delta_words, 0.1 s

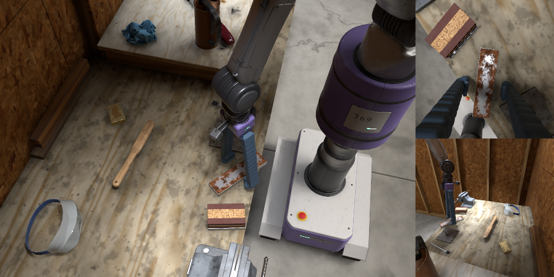R 96 1100 639, 8 99 7, -60 0 80, 86. Camera 1139, 0 83 56, 100 0 0

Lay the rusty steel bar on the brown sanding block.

R down 13 tipaway 0
